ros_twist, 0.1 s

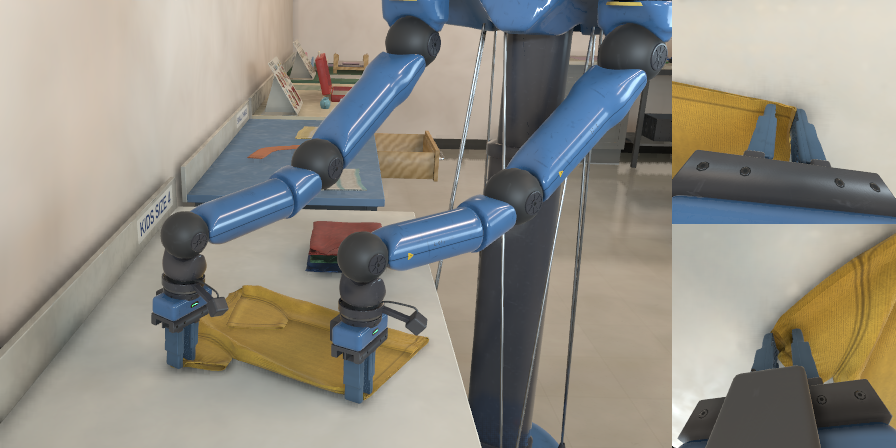R 676 -361 15, 0 -10 -99, -100 2 0, 21. L 615 -53 14, 0 0 -100, 100 -2 0, 22. Base. Camera 1481 371 605, -83 -45 -31, -48 88 2

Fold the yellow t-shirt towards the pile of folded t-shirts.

right_twist: {linear: {x: -0.005, y: -0.001, z: -0.009}, angular: {x: 0.00, y: 0.00, z: 0.00}}
right_gripper: {position: 0.017}
left_twist: {linear: {x: -0.014, y: 0.001, z: -0.009}, angular: {x: 0.00, y: 0.00, z: 0.00}}
left_gripper: {position: 0.017}
cmd_vel: {linear: {x: 0.000, y: 0.000}, angular: {z: 0.00}}
